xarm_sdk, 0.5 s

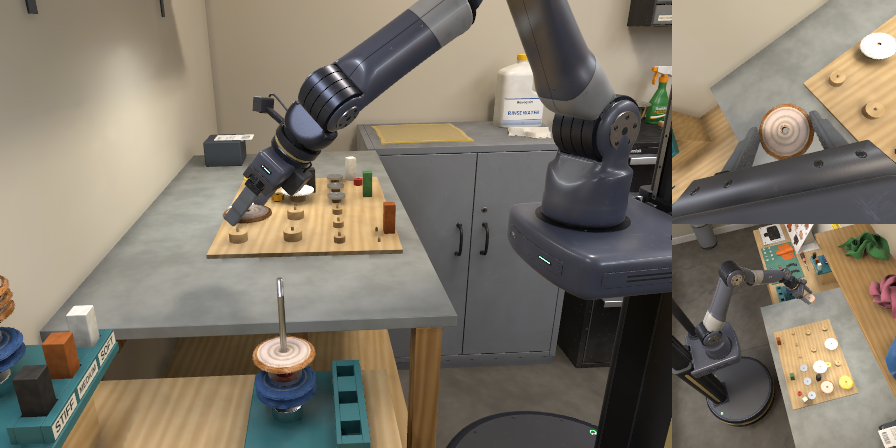R 675 64 1034, 56 -33 -76, -50 -87 1, 73. Base. Camera 653 862 1302, -14 -92 -36, -99 15 -2
arm.set_servo_cartesian([674.7, 64.5, 1033.7, 179.3, -40.2, -29.3])
arm.set_gripper_position(562)
base.move(0.0, 0.0, 0.0)

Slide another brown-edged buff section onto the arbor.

arm.set_servo_cartesian([655.6, 187.9, 1052.6, 179.7, -40.0, -13.6])
arm.set_gripper_position(489)
base.move(0.0, -0.1, 0.0)
